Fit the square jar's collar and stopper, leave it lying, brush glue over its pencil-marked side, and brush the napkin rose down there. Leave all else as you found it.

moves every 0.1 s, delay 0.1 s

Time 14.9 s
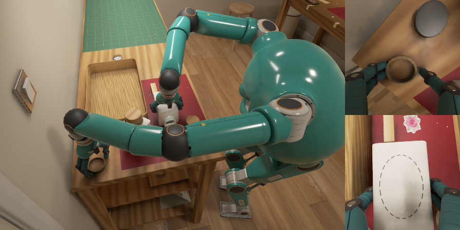C547 R492675419492594533597500524081t500450646i512548647m488548647e514603471 L432682357500600500554500584067t500543646i512460647m488458647e503618334

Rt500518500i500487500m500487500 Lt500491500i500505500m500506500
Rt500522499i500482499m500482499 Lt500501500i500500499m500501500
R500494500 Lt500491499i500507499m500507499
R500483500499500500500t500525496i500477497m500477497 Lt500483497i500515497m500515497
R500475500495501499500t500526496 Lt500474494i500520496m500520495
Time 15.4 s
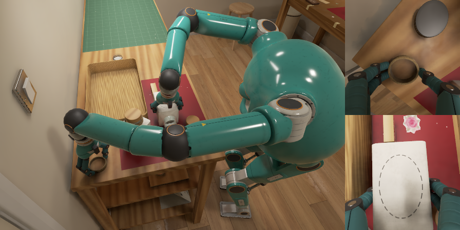C547 R492674420492594533597500524078t500450646i512546647m488546647e514602471 L432682356500600500554500584057t500540646i512466647m488466647e503618334

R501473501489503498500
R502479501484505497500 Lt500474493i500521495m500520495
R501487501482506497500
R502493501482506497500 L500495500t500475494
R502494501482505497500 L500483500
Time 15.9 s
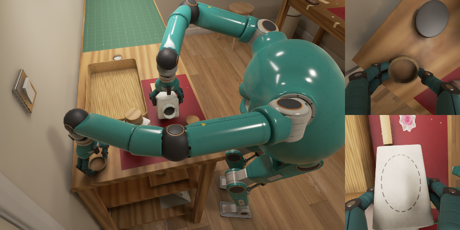C547 R493664419497599513598501518078t500450645i512545647m488545647e515599483 L432682357500600500554500584054t500538645i512467647m488468647e503618334

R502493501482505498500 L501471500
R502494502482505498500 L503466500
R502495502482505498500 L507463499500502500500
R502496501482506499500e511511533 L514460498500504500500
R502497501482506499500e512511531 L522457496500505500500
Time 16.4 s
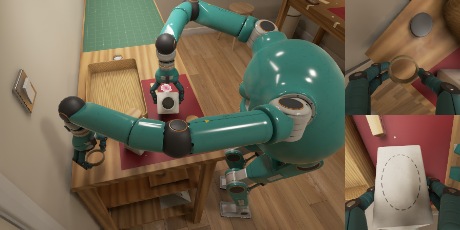C547 R494661420501598479600501508078t500450645i512545647m488545647e518605502 L434668356500600500555500584054t500538645i512467647m488468647e504611332

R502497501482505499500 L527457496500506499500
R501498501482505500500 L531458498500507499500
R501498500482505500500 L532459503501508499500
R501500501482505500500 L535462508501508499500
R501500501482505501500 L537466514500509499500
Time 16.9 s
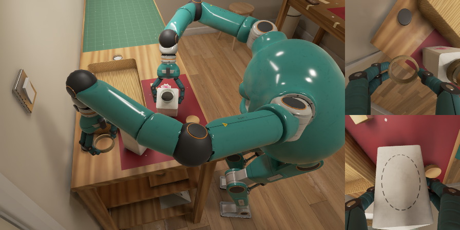C547 R494660419498586448600501498078t500450645i512545647m488545647e525612518 L448646356500600500564500577054t500538645i512467647m488468647e512600320

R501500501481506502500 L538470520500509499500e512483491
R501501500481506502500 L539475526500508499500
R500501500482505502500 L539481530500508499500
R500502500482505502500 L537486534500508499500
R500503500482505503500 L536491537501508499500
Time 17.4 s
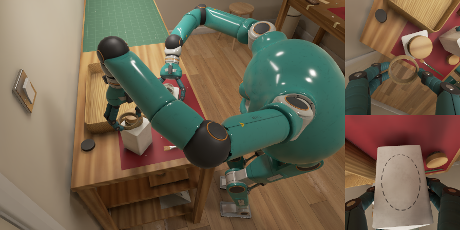C547 R494661419490563423599501488078t500450645i512545647m488545647e534623530 L469631367499600499576501565054t500538645i512467647m488468647e518592315

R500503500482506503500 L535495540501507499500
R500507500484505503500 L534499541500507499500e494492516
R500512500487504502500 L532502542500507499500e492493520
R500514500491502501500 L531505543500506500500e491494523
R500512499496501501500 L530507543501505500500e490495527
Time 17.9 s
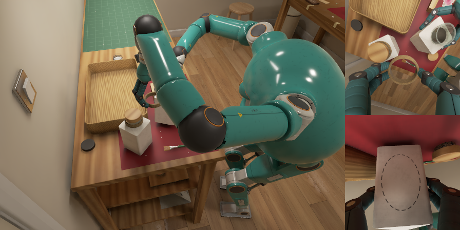C547 R494664418480538410598500479078t500450645i512545647m488545647e542637536 L487629388500600499584500554054t500538645i512467647m488468647e515588322

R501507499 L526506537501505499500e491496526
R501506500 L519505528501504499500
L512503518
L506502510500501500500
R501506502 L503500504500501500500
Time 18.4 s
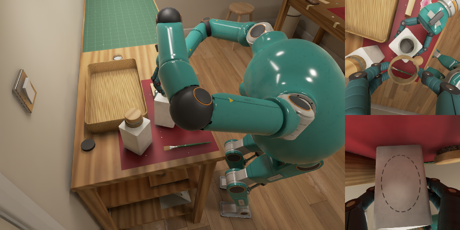C547 R494667418479534408597500478078t500450645i512545646m488545647e544641536 L499631406500600500588500548054t500538645i512467647m488468647e511586334

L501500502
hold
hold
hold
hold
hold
